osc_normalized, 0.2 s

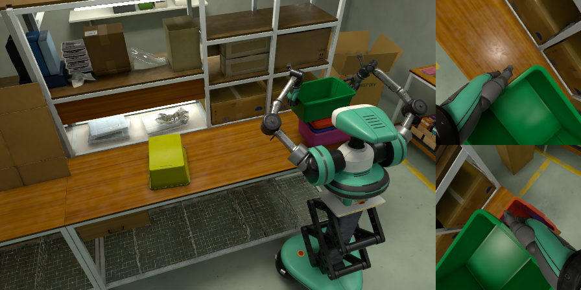R 539 -224 362, 24 80 -55, 35 -60 -72, 0, tips 63 96 80, 23 73 97, 5 77 102, -13 70 97, -31 61 86. L 542 48 355, 17 -75 -63, -17 -66 73, 0, tips 63 -96 79, 23 -74 98, 5 -78 104, -13 -73 99, -31 -62 86. Base. Camera -891 965 1401, 73 -21 -65, -29 -96 -3

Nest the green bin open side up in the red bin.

[0.000, -0.002, 0.000, 0.000, 0.000, 0.000, 1.00, 0.000, 0.000, 0.000, 0.000, 0.000, 0.000, 0.000, 0.000, 0.000, 0.000, 0.000, 0.000, 0.000, 0.000, 0.000, 0.000, 0.000, 0.000, 0.000, 0.000, 0.000, 1.00, 0.000, 0.000, 0.000, 0.000, 0.000, 0.000, 0.000, 0.000, 0.000, 0.000, 0.000, 0.000, 0.000, 0.000, 0.000, 0.002, -0.264, 0.000]
